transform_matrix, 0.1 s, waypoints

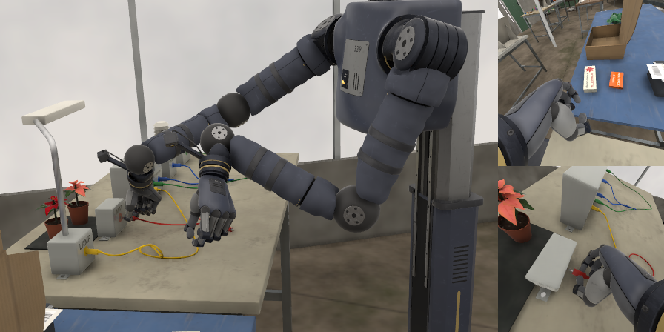R 620 -304 28, 33 -1 -94, -43 -89 -14, 2, tips 19 34 106, 19 56 108, 7 45 62, -10 43 56, -22 42 50. L 516 152 134, 43 5 -90, 13 -99 0, 13, tips 17 -28 106, 17 -67 108, 7 -44 74, -10 -40 66, -21 -40 59. Base. Camera 631 1190 571, -21 -94 -27, -97 23 -4
right matrix: 0.843 -0.425 0.329 0.620 -0.447 -0.894 -0.010 -0.304 0.298 -0.138 -0.944 0.028; gripper: 0.002; thumb: 0.019 0.034 0.106; index: 0.019 0.056 0.108; middle: 0.007 0.045 0.062; ring: -0.010 0.043 0.056; little: -0.022 0.042 0.050
left matrix: 0.894 0.134 0.427 0.516 0.122 -0.991 0.054 0.152 0.430 0.004 -0.903 0.134; gripper: 0.013; thumb: 0.017 -0.028 0.106; index: 0.017 -0.067 0.108; middle: 0.007 -0.044 0.074; ring: -0.010 -0.040 0.066; little: -0.021 -0.040 0.059
base: 0.000 0.000 0.000

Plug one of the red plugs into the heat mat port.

right matrix: 0.843 -0.424 0.331 0.625 -0.446 -0.895 -0.011 -0.306 0.300 -0.138 -0.944 0.029; gripper: 0.000; thumb: 0.019 0.039 0.104; index: 0.020 0.051 0.105; middle: 0.007 0.045 0.063; ring: -0.010 0.042 0.056; little: -0.021 0.041 0.051
left matrix: 0.895 0.134 0.427 0.516 0.122 -0.991 0.054 0.153 0.430 0.004 -0.903 0.135; gripper: 0.012; little: -0.022 -0.040 0.059
